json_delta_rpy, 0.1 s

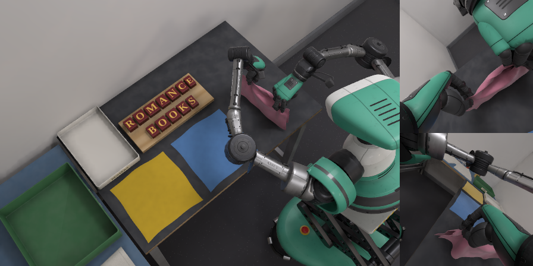R 428 72 119, -1 20 -98, 1 98 20, 0, tips 14 42 121, 25 50 126, 6 54 122, -10 43 56, -22 42 51. L 590 71 117, -1 19 -98, 2 98 19, 0, tips 16 -33 124, 24 -47 124, 7 -46 125, -10 -43 56, -22 -42 51. Base. Camera -4 769 1520, 36 -26 -90, -64 -76 -4

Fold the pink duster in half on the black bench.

{"right": {"position": {"x": -0.2, "y": -4.1, "z": -6.6}, "rotation": {"roll": 1.4, "pitch": -0.2, "yaw": 0.0}}, "left": {"position": {"x": 0.1, "y": -3.9, "z": -6.5}, "rotation": {"roll": 1.3, "pitch": -0.1, "yaw": 0.0}}}
